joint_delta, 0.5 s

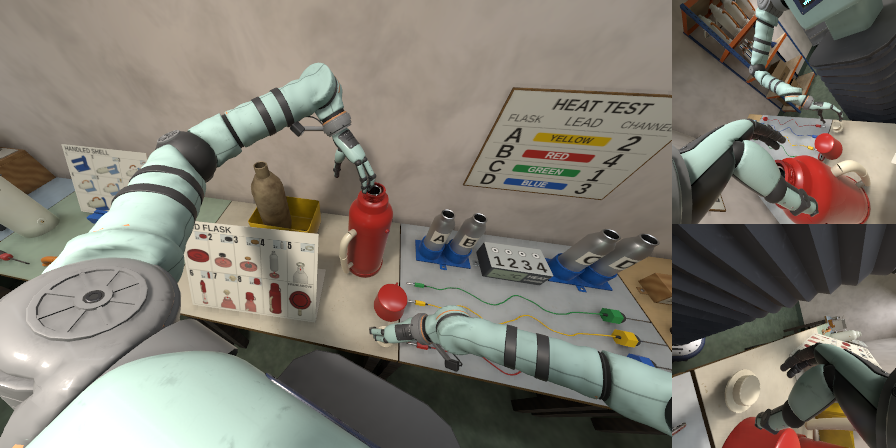R joints 55 37 -94 102 77 -27 -51, 306 1 88, 32 21 -92, -55 83 0, 60, tips 13 3 104, 17 75 105, 3 75 105. L joints 69 58 -49 81 151 -106 -33, 485 205 403, 0 -1 -100, 25 97 -1, 76, tips 13 5 104, 18 -83 105, 3 -84 105. Torso joints 353. Base. Head 27 47. Camera 81 37 742, 59 31 -75, 45 -89 -1

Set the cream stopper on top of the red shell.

R482467479430541539416501t500500500i500500500m500500500 Lt500500500i500499500m500500500
